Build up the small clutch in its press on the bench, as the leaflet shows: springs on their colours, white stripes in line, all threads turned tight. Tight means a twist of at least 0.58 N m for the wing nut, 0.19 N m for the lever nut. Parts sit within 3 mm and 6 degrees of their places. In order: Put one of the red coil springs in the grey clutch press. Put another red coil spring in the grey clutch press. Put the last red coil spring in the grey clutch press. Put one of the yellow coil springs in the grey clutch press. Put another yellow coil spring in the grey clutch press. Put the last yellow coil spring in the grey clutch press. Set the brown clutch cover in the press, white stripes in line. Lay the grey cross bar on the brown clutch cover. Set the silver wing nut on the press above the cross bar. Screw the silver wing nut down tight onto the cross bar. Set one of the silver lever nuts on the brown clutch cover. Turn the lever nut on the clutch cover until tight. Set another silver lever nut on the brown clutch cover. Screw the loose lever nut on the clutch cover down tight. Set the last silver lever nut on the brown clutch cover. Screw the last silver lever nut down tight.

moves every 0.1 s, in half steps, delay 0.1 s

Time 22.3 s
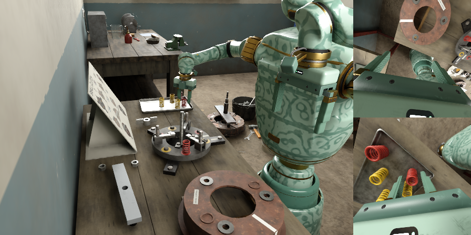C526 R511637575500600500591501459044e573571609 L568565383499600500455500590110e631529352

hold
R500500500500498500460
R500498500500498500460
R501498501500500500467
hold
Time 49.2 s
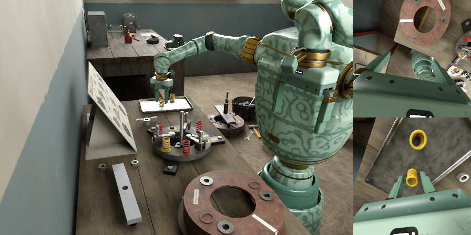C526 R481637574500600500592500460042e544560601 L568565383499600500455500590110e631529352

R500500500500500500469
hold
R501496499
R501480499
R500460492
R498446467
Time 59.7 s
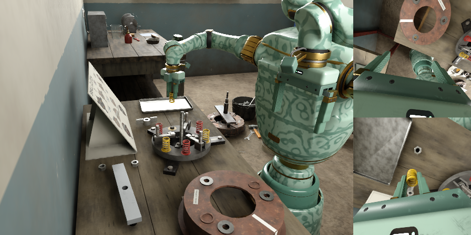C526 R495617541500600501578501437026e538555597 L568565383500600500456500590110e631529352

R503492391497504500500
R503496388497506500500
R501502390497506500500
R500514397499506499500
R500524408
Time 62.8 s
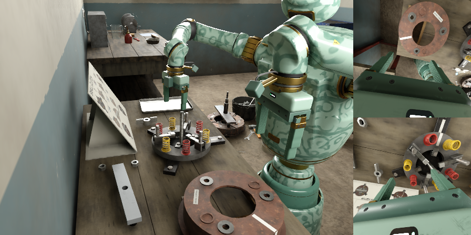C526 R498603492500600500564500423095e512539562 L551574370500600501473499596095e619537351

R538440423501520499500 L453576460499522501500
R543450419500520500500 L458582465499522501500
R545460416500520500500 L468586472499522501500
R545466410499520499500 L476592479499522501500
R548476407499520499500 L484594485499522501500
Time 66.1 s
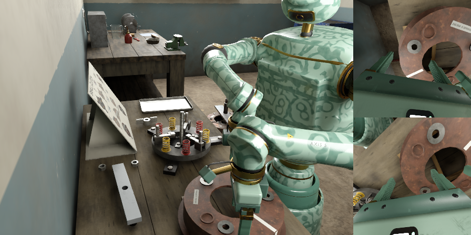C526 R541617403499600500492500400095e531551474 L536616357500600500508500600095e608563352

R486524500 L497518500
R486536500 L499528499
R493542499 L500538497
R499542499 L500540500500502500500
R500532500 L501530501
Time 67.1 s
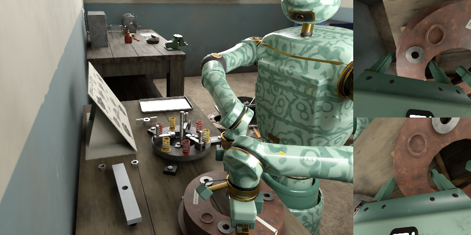C526 R538629403500600500491500400095e531559474 L535627357500600500509500600095e607569353

R501498501500500500460 L501500501500500500460
R500498500500500500460 L501498501500500500460
R501498499500500500490 L500498503500500500490
R501496499500500500490 L500494503500500500490
R501490499500500500490 L500490503500500500490
R500474500 L500472503
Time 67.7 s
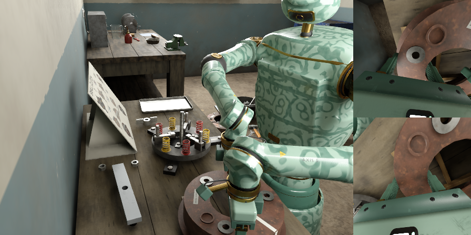C526 R538629403500600500491500400069e531559474 L535627356500600500509500600069e607569353

R500448500 L500448503
R497422509499498501500 L499420513501498501500
R490398524499494501500 L500394528500494503500
R478402543497486500500 L499400547500486503500
R463418561500480500500 L494416567499478501500
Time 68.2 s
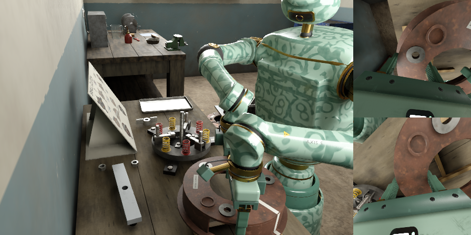C526 R535615406500600500495500400069e528551476 L535612359501600500505500600069e607563353

R456434574500476500500 L493434582500476500500
R452438579500474500500 L493438591501474501500
R452440581500472500500 L494440595500472503500
R452442581500470500500 L496442599500472503500
R452446581501470501500 L494446601501470501500
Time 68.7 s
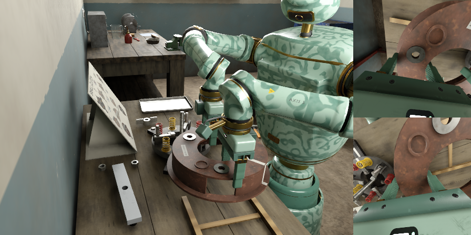C526 R522601426501600499521499402069e515539496 L534599380501600500479501598069e602551355

R450450580501470501500 L493450605501470501500
R450454580501470501500 L493454608500470503500
R450458580501470501500 L493456610499470501500e450466543
R453462577501472501500 L492462612499470501500e450464549
R454466576501470501500 L490466613500468500500e449454559
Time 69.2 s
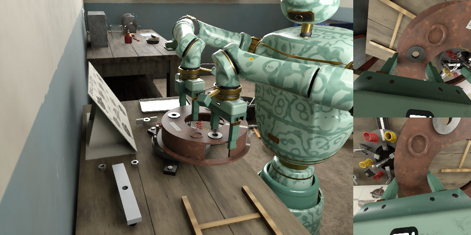C526 R507593448502600500549499413069e509533518 L532591407501600500452501588069e591541363

R454468576501470504500 L489470618501468501500e447456566
R456474574501470504500 L488474619500468503500e446458576
R456478571500468503500 L486478620499468501500e446462584
R457480570501468501500 L486480620499468501500e449466590
R460482570503470503500 L485484622500468503500e456466597
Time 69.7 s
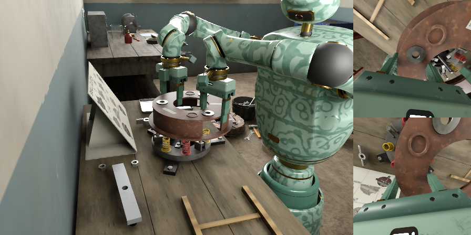C526 R493591469502600499573498432069e509531538 L529588437501600500427501569069e578531380

R464482566501470504500 L483484620501468501500
R474494558500474503500 L487494608501472501500
R485508544500480503500 L490508585500480503500
R498530525500488503500 L497532555500488503500
R507548507 L499550527
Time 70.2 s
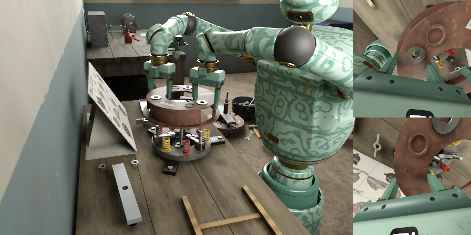C526 R483594486501600500587499452069e510533551 L526592463501600499413501549069e568527403

R510552496 L500554508
R513544493 L500546506
R511528494 L500530506
R511510494 L500512506
R510496493 L500498506
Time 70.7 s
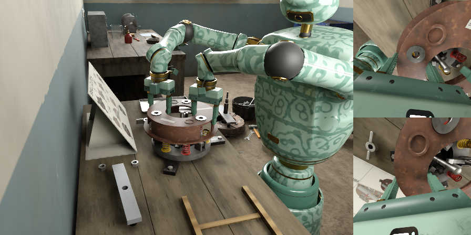C526 R483610487501600500588499453069e509541553 L526608464501600500412501548069e564536405

hold
hold
hold
R511482494 L500486503501502501500
R511486494503502503500 L503490500
R511494494503502503500 L507500498503502503500
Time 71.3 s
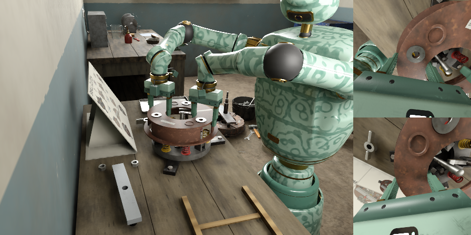C526 R483611487501600500588499453069e508541552 L526609464500600500412500548069e564537405

R513502496 L507506498
R508504497 L506506500501502501500
R506500497 L503502503
L501494501
R506486497
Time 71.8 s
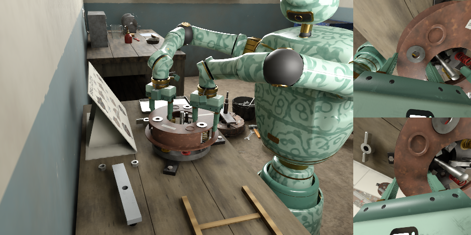C526 R484615486501600502588500452069e508543551 L527614464500600501412499548069e564540403

hold
hold
R504486499 L503490503
R504492499 L503494503
R504502499 L504504504500500500500
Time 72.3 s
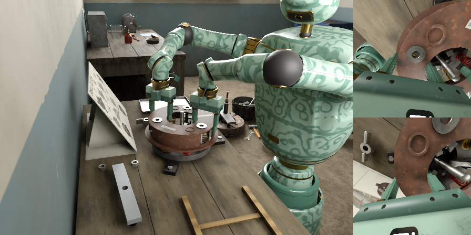C526 R484616486500600502588500452069e508543551 L527614464500600501412499548069e564540403

R503512500 L504514504
R503518500 L503520503
R504518499 L504520501
R506514497 L506516500
R504510499 L507512501
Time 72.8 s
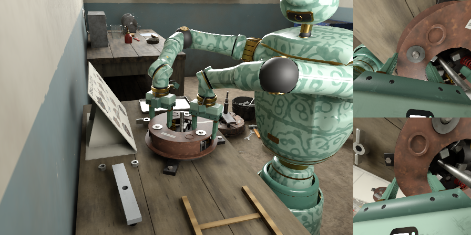C526 R484624486500600502588500452069e507547551 L527622464500600501412499548069e563545404

R504500499 L506504503
R503496500 L504498501
hold
hold
R503488500500500500500 L503488500500500500500
hold
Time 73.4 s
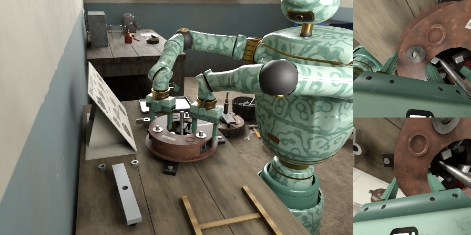C526 R484626486501600502588500452069e507549550 L527624464500600501412499548069e562546404

hold
hold
R504486501 L504486501
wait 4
R504496499500500500517 L504498499500500500517
hold
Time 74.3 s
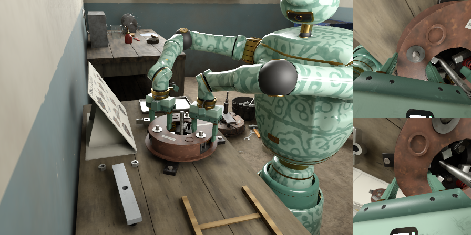C526 R484626486501600502588500452069e507549550 L526624464500600501412500548069e562546404

R504500501500500500500 L503500500
hold
R501494504 L501494501
R504476501501502501500 L504482501
R503450500 L503458503
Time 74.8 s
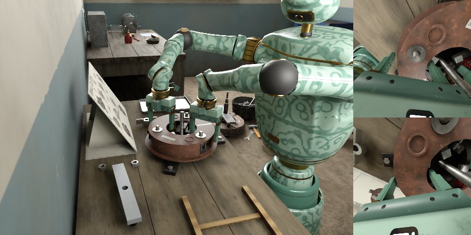C526 R484625486500600501588500452086e507549550 L527624464500600501412499548086e562546404

R501422501499500501500 L501428501
R501402501 L500406500499500501500
R504396501 L501400501
R503410500500500500500 L503416500
R500434500 L501438499499500499500
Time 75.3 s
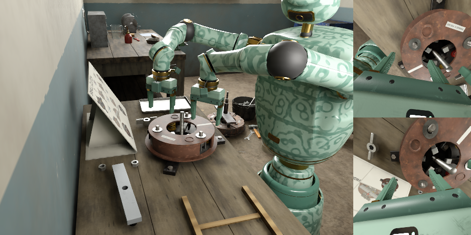C526 R484605486499600501588501452086e509539553 L527604464499600501412499548086e565534404

R500460500500500500500 L500462500
R501480501
hold
hold
L500498500
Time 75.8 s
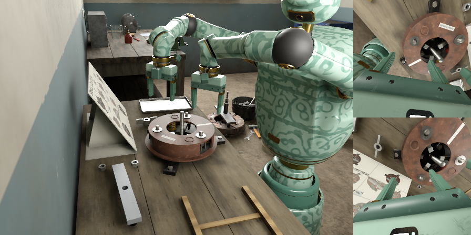C526 R484595486499600500588501452086e510534553 L527596464500600500412500548086e567528405

B501500498
B503499493
B507498486
B511496479
B515495472
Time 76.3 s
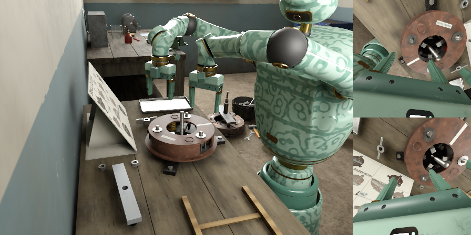C526 R482595490499600500586501449086e510534555 L524595467500600500414500551086e564528406

B517495466
B519494462
B520493460
B522493458
B521493458
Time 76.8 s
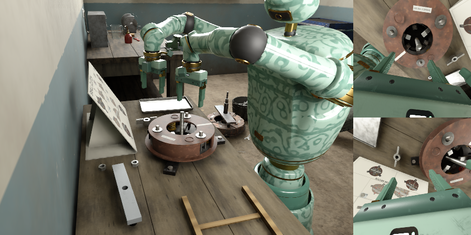C526 R473595509499600500578501438086e510534569 L512595480500600500422500562086e543528414

B520493459
R503498499 B519493462
B518494466
B515495471
B511497477
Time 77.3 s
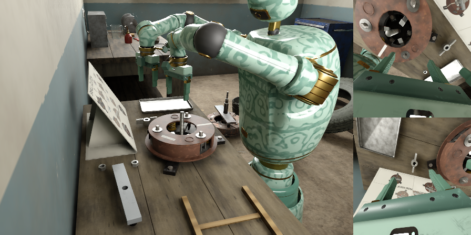C526 R466595531499600500569501427086e512534585 L500596496500600500431500573086e522528427

B508498485
B504499492
hold
hold
L502498496500502500474
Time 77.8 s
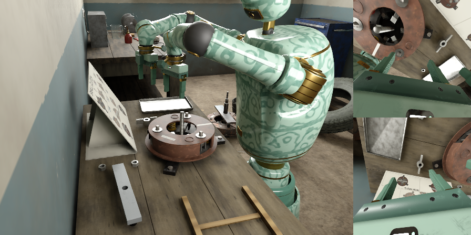C526 R465595537499600500566501425086e513534590 L498595501500600500434500575086e515528432

L494502480500510500500
L486504457500522500500
L479504429500536500500
L471506408500548500500
L468510400498552499500
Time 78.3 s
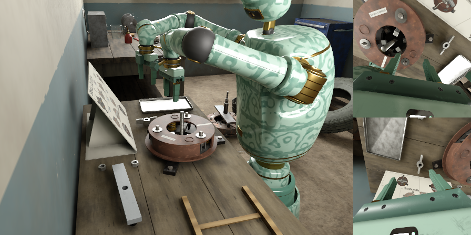C526 R466595536499600500566501425086e513534590 L494596489500600500451499587060e514531423

L467512398498552499500
L466510399498552499500
L468512400498552499500
L468512400500552500500e517548427
L467514398500554500500
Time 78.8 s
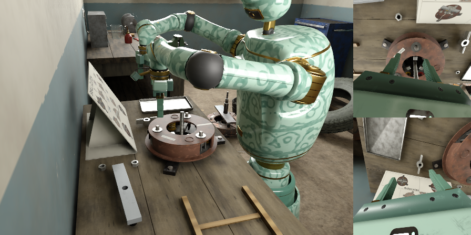C526 R466595536499600500566501425086e513534590 L485600462500600500499500600060e516541399

L467514398498554499500
L468514400498552499500
L468516400498552499500
L468518400500554500500
L467520402500554500500
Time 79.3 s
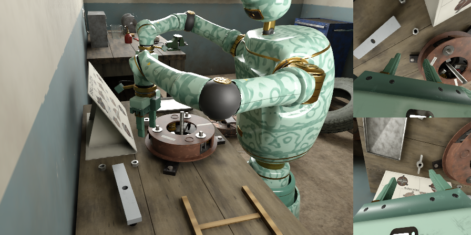C526 R466595536499600501566501425086e513534590 L475604434500600500547500588060e523552382

L469522403498552499500
L467526402497552501500
L468532405499554502500
L473542413500552500500
L477550428500546500500
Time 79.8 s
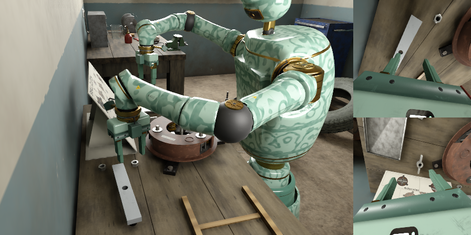C526 R465595536499600501566501425086e513534590 L466611408500600500583499555060e529562374

L485548456499532502500
L493538482499516502500
L497520497499506502500
hold
hold
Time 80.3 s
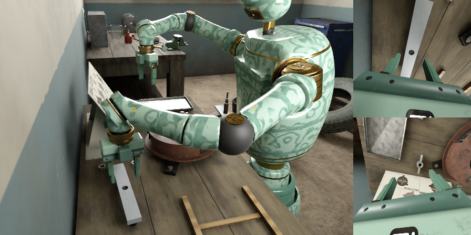C526 R465595536499600501566501425086e513534590 L463621399500600500593500537060e531570374

hold
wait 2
L500506500
L499514502
L499530502500502500500
L499544502
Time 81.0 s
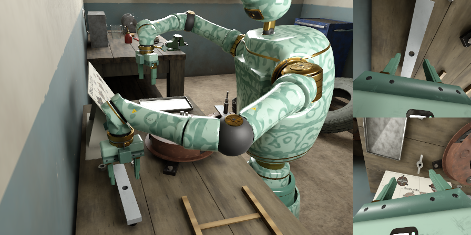C526 R465595536499600501566501425086e513534590 L463624400500600500593500537060e531571374

L500548500
L500546500
L500532500
L500516500
hold
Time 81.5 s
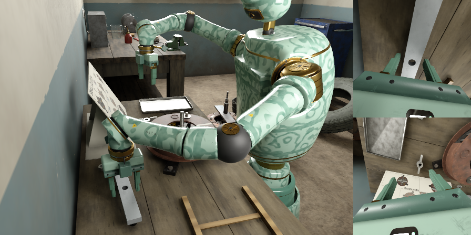C526 R465595536499600501566501425086e513534590 L462635400500600500593500537060e531576376

L502500501
hold
L503498499500500500460
L503498499500500500460
L500498500500500500460
L502500501500500500490
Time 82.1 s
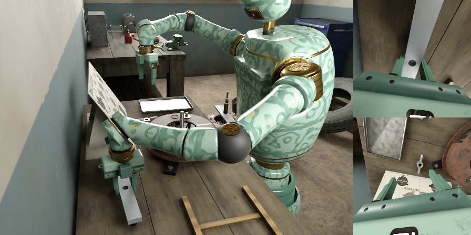C526 R465595536499600501566501425086e513534590 L463635400500600500593500537037e531577376

L502486501500500500490
L501464503500500500490
L504430511499500502500
L514402528499502502500
L526390549
